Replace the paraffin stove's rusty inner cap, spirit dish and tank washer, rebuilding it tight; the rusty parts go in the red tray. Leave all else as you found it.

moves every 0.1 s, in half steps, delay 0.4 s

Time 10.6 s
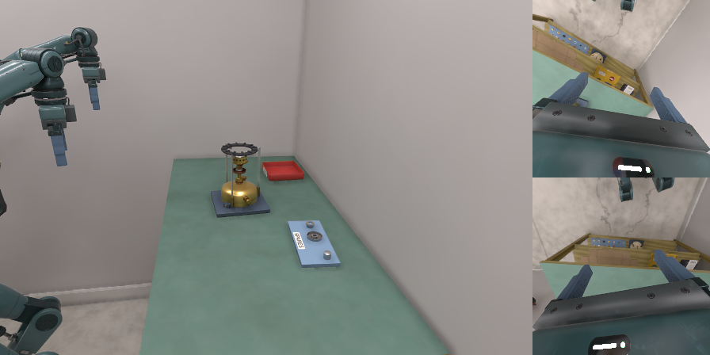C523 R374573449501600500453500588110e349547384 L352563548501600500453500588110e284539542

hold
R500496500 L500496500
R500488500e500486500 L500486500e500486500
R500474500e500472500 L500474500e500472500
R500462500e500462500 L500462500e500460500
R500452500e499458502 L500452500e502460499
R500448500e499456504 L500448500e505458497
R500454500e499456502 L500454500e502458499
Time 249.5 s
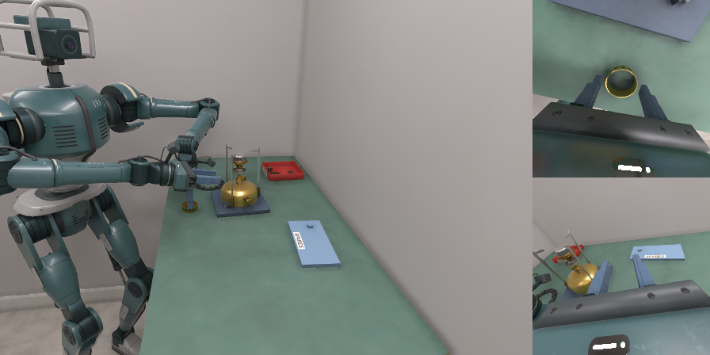C523 R465596483589519540541501409040e360570414 L435643525501600500526500403066e442573598

L500500500500500500460
L500500500500500500490
L500500500500500500490
L500500500500500500490
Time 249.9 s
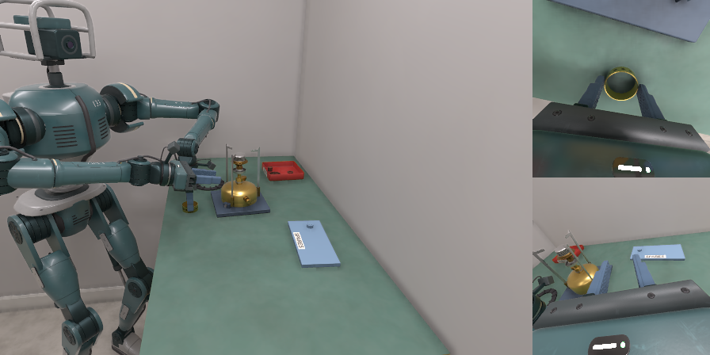C523 R465596483589519540541500409040e360570414 L435645525501600500525500403055e442574598

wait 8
L502486501
L506468502500498500500
L513440506500492500500
L521416508500484500500
L532396511500468500500
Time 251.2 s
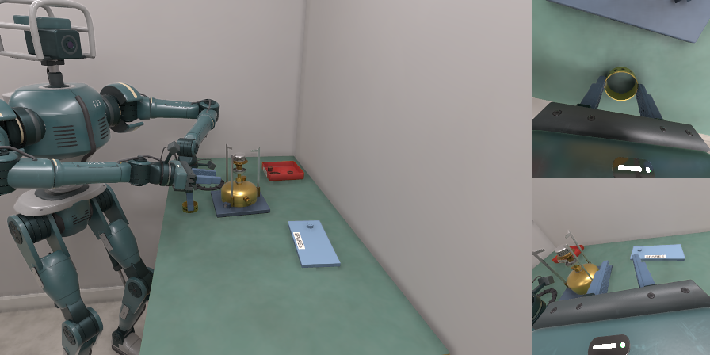C523 R465596483589519540541501409040e360570414 L435645525501600500525500403054e442574598

L542388514500454500500e492454521
L553390519499444502500e491456518
L562396522502438501500e492460512
L574402525502434501500e494466507
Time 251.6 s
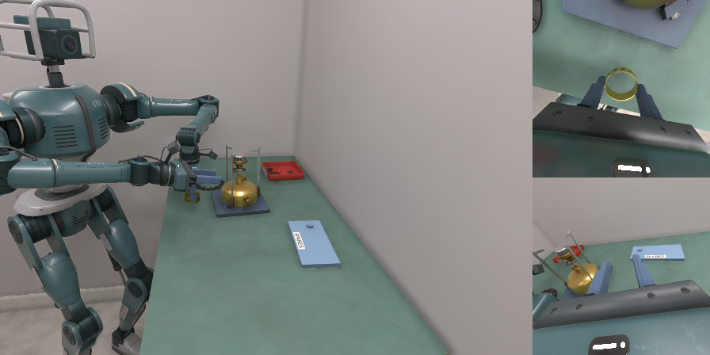C523 R465596483589519540541501409040e360570414 L437633526501600500531499405054e441570600

L580408526500434500500e496470501
L585418530500438500500e497472497
L587428531501444498500e498470491
L582448527501458498500e501480488
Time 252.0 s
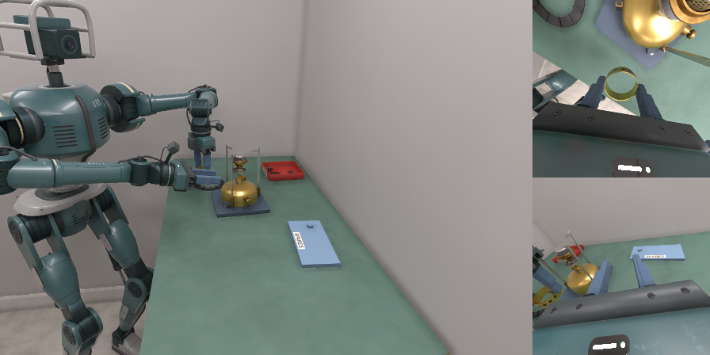C523 R465596483589519540541500409040e360570414 L448610530500600500565500424054e439561604

L573474522501474498500
L551514516500488500500
L532544511500494500500
L513558506
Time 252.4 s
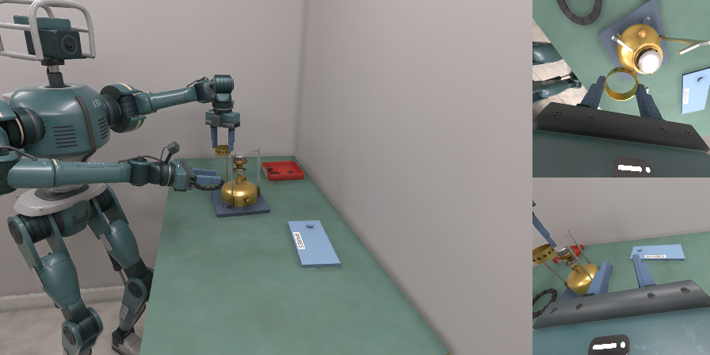C523 R465596483589519540541501409040e360570414 L466592536500600500592500461054e438555604

L504552501
L500532500
hold
hold
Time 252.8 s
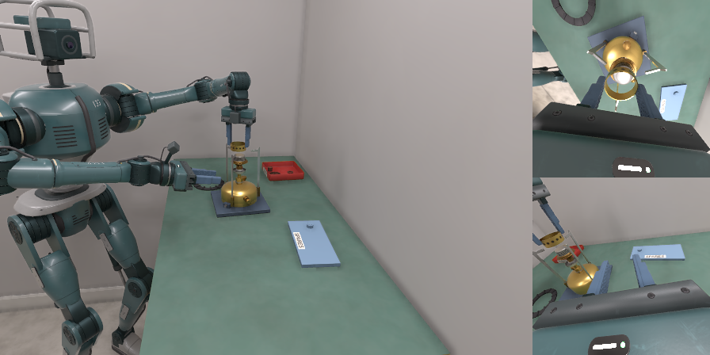C523 R465596483589519540541501409040e360570414 L477593540500600500596500473054e439555602

hold
hold
hold
L500502500
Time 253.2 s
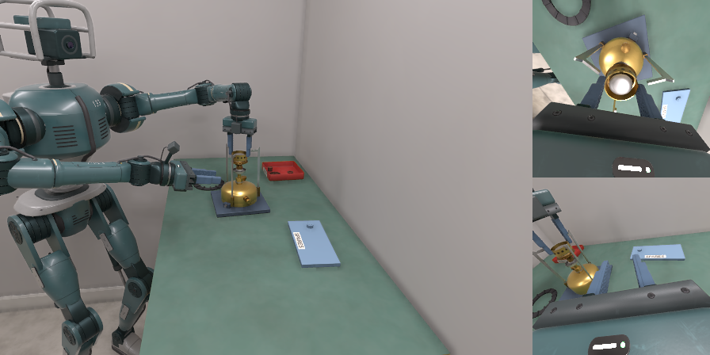C523 R465596483589519540541500409040e360570414 L478600540500600500596500473054e439558603

L500506500
L500510500
L500510500
L498512499
L498510499
L500504500
hold
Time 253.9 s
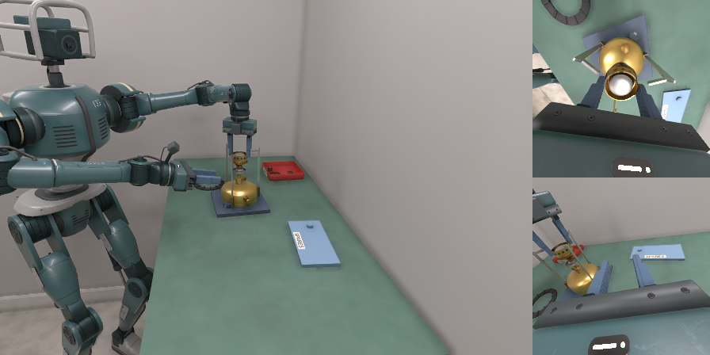C523 R465596483589519540541501409040e360570414 L478601540500600499596500473054e439558603

hold
L500504500500500500511
hold
hold
hold
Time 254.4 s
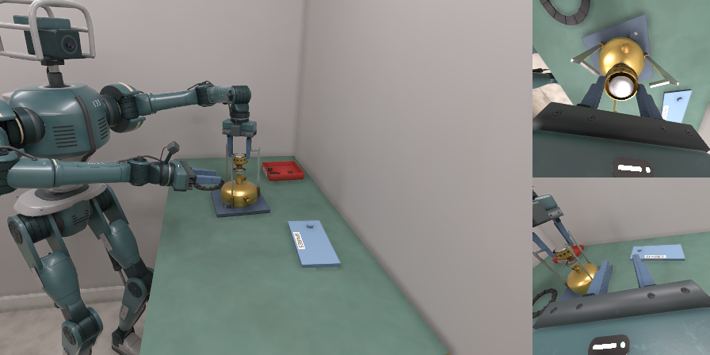C523 R465596483589519540541500409040e360570414 L477602540500600499596500473054e439559604

L500494500
L500476500
L499454502
L496430507
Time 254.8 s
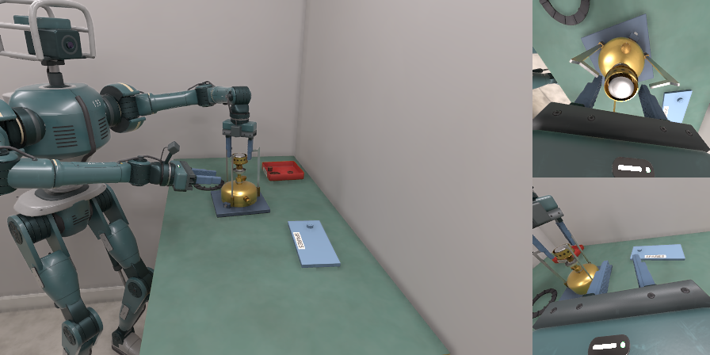C523 R465596483589519540541501409040e360570414 L477603540500600500596500473065e439559604

L492418514
L484434527
L476466543502500501492
L466510561
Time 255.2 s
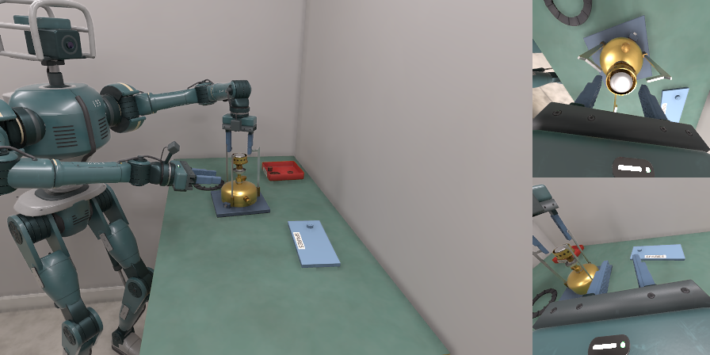C523 R465596483589519540541501409040e360570414 L477596540500600499596500473065e439557603

L461546574500498500487
L458576577
L459590574500500500491
L462600568
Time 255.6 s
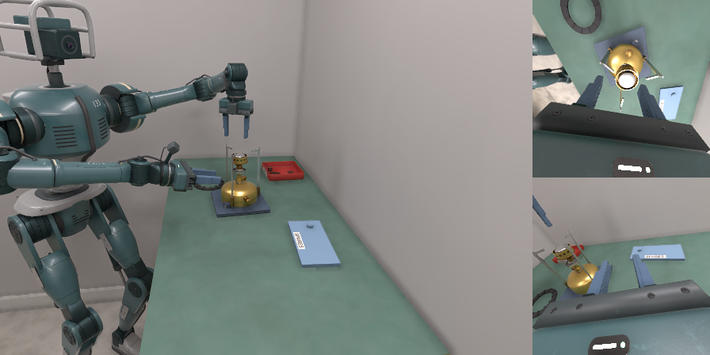C523 R465596483589519540541501409040e360570414 L473585547500600500596500473057e437554606

L466604563500500500495
L467610557
L471612550
L479614540
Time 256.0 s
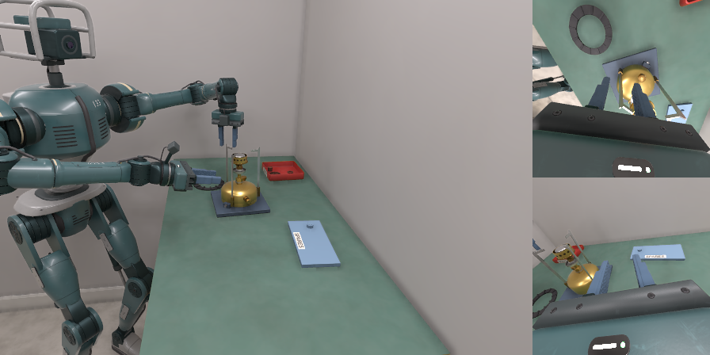C523 R465596483589519540541501409040e360570414 L464602563501600500597499474040e427562624

L484610529
L491588516
L496558507
L499530502
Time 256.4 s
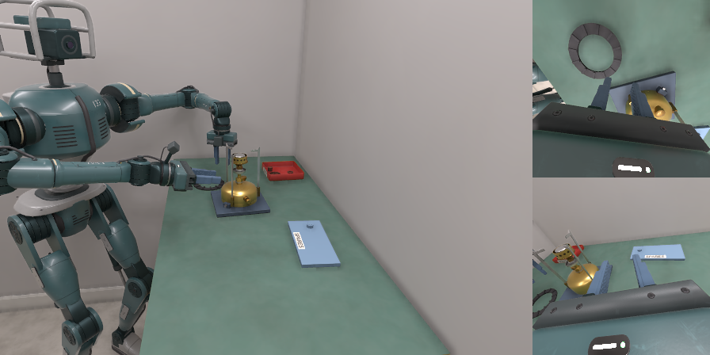C523 R465596483589519540541501409040e360570414 L458625574501600500597499474035e415568635

L500510500
hold
hold
hold
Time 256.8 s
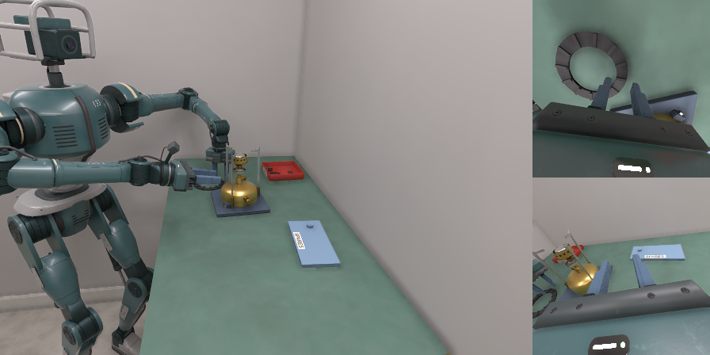C523 R465596483589519540541501409040e360570414 L456642578501600500597499474035e413569637

L500502500
L500512500
L500524500
L500528500
L500522500
L499512502
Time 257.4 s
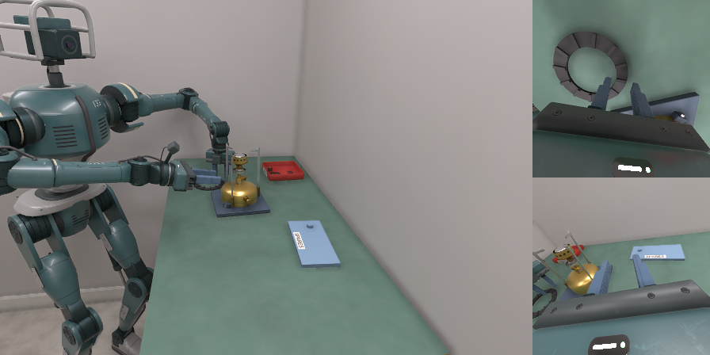C523 R465596483589519540541501409040e360570414 L456643578501600500597499474035e413570637

L499504502500500500465
hold
hold
hold
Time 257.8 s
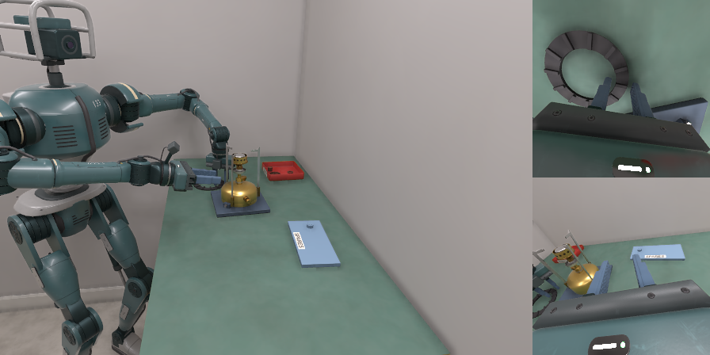C523 R465596483589519540541501409040e360570414 L456648578501600500597499474035e414570636

hold
hold
L501482498
L501462498
